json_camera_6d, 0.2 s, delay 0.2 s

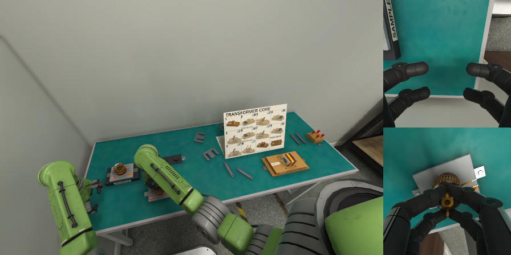R -172 284 741, -1 69 72, 99 9 -8, 0, tips 19 -7 147, 18 8 147, -18 8 146, -18 -7 146. L -431 324 654, 0 69 72, 22 70 -68, 44, tips 19 30 131, 18 -30 131, -18 -30 131, -18 30 131. Base. Head -12 46. Camera 824, 0 -69 -72
{"right": {"position": [-0.172, 0.284, 0.741], "rotation": [0.115, -0.714, 0.691, 0.993, 0.086, -0.076], "gripper": 0.000, "thumb": [0.019, -0.007, 0.147], "index": [0.018, 0.008, 0.147], "middle": [-0.018, 0.008, 0.146], "ring": [-0.018, -0.007, 0.146]}, "left": {"position": [-0.431, 0.324, 0.654], "rotation": [0.976, -0.157, 0.148, 0.216, 0.702, -0.678], "gripper": 0.044, "thumb": [0.019, 0.030, 0.131], "index": [0.018, -0.030, 0.131], "middle": [-0.018, -0.030, 0.131], "ring": [-0.018, 0.030, 0.131]}, "base": [0.000, 0.000, 0.000], "head": [-0.209, 0.802]}

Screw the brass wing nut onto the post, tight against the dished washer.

{"right": {"position": [-0.172, 0.286, 0.743], "rotation": [0.115, -0.714, 0.691, 0.993, 0.086, -0.076], "gripper": 0.000, "thumb": [0.019, 0.005, 0.141], "index": [0.018, -0.010, 0.138], "middle": [-0.018, -0.007, 0.139], "ring": [-0.018, 0.009, 0.139]}, "left": {"position": [-0.431, 0.324, 0.654], "rotation": [0.976, -0.157, 0.148, 0.216, 0.702, -0.678], "gripper": 0.044, "thumb": [0.019, 0.030, 0.131], "index": [0.018, -0.030, 0.131], "middle": [-0.018, -0.030, 0.131], "ring": [-0.018, 0.030, 0.131]}, "base": [0.000, 0.000, 0.000], "head": [-0.208, 0.802]}
